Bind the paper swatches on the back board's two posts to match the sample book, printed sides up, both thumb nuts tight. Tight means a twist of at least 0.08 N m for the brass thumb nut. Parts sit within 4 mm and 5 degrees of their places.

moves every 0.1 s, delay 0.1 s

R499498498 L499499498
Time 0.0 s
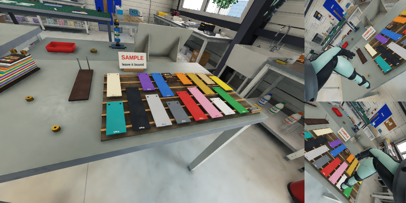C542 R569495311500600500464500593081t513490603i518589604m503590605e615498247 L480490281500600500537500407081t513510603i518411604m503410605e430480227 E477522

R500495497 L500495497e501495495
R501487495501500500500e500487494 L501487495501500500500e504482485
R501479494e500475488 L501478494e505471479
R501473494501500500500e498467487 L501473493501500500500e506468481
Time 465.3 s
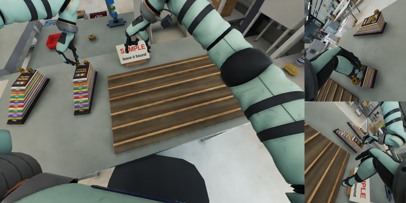C561 R486567343500600500400500498050t513497604i512582605m505536562e554547295 L413580347500600501547499588004t514468603i520451605m505452604e408519298 E509549

Lt500490497i499506498
Lt500489496m500505498
Lt500488496i498507498
Lt501487495i498507497m500506497
L499505498499501500500
L499505498499507500500t501485494i498508497m500507497
L499505498499512500500t501484493i498508497m500508496
L499505498499514500500t501483493i498509497
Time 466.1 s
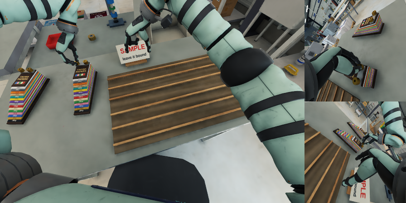C561 R486567343500600500400500498050t513497604i512582605m505536562e554547295 L413580347501600501553499585003t515468603i520451605m505452604e407519298 E509549

L499505498499514501500
L499505499499509501500
Lt499485494i498508497m500506497
Lt498487495m500505497
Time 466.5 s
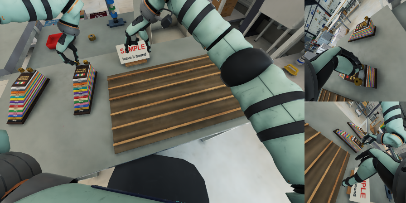C561 R486567344500600500400500498050t513497604i512582605m505536562e554547295 L413580347500600501565499576003t517468603i520451605m505453604e406518297 E509549

Lt498488495i499507497
Lt498489496i499507498m500504498
L499503499t497494498i499504499m500501499
L498501499t496503500i500498500m500495500
L499499499t496510501i500494500m501490501
L499498498t496511501i500493500m501490501
Lt497512502
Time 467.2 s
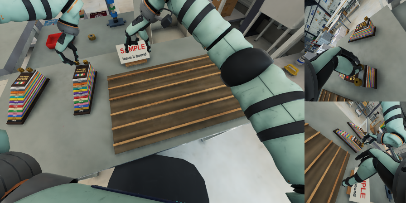C561 R486567343500600500400500498050t513497604i512582605m505536562e554547295 L413580347500600500565500576008t515469603i520448605m505449604e407517296 E509549

Lt498510501
Lt499505501
Lt500499500
L501498499
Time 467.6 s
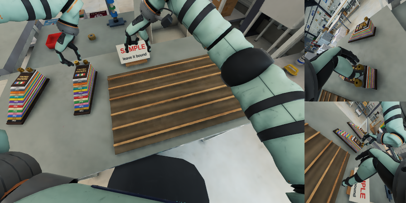C561 R486566343500600500400500498050t513497604i512582605m505536562e555547295 L413580346500600500565500576026t512481604i520443605m506443605e407517296 E509549

hold
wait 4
L501500499
L501502499
L501503499
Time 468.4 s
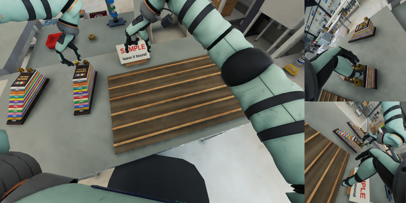C561 R486566343500600500400500498050t513497604i512582605m505536562e555547295 L413581346500600500565500576024t512479604i520442605m506442605e407517296 E509549

L501503499
hold
hold
hold
